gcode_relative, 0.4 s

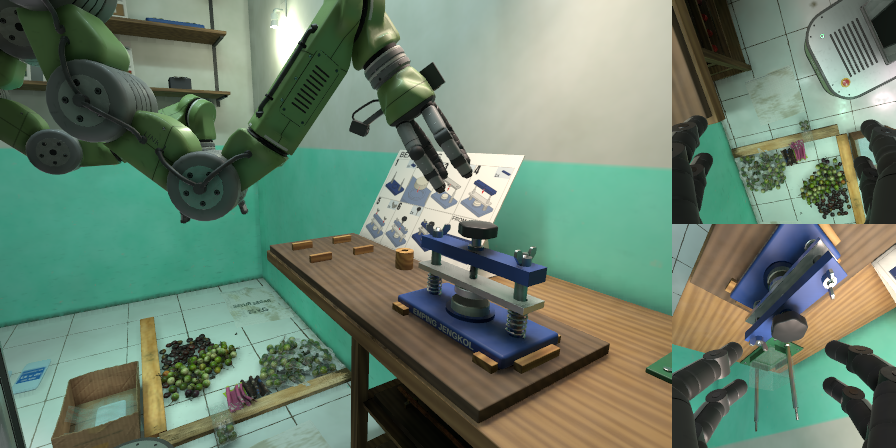R 458 -559 260, 34 -46 -82, 87 49 9, 70, tips 19 -43 147, 18 43 146, -18 44 147, -18 -43 147. L 383 59 114, 3 -16 -99, -85 52 -11, 126, tips 18 74 147, 18 -74 147, -18 -74 147, -18 74 147. Base. Camera -7 -824 304, 66 71 -23, 73 -68 0

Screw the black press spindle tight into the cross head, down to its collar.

M2
